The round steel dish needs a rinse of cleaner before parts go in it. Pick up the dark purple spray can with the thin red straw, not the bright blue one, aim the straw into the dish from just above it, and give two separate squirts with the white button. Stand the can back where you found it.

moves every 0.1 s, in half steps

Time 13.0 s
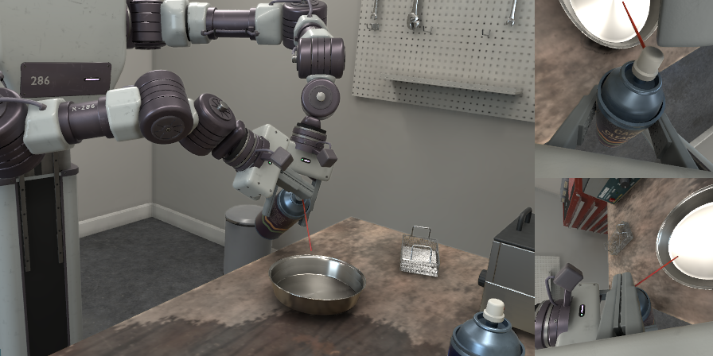C516 R525568463578555532476572435000e410539430 L512586477477595477405473486061e519497551

R489512518 L500488492
R489514520 L500486488
R487516528500498500500 L503482480
R487516528 L503480478
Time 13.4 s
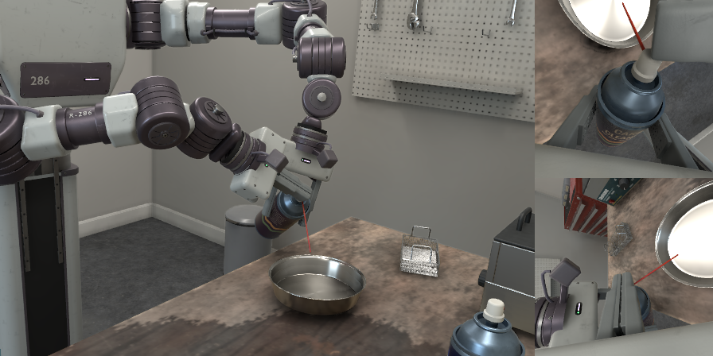C516 R525569464580553529475572436000e408542430 L512586477476595479405473486061e519496549

hold
hold
R489514526
R491510518 L502484486
R494502510 L500488492
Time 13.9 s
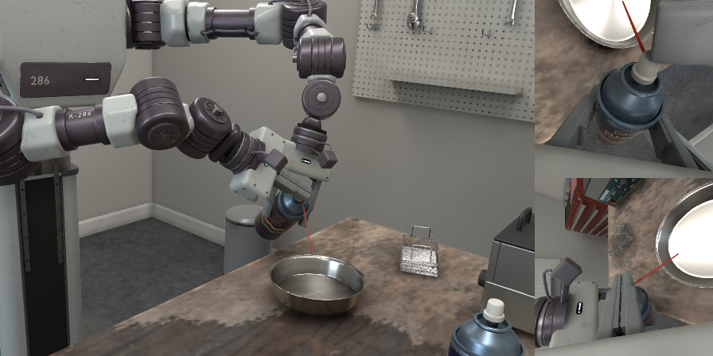C516 R525569464579553529475572436000e408542430 L512586477476595479405473486061e519496549

R498496502 L498492498
R500490494 L498494502
R500492490 L496496504
hold
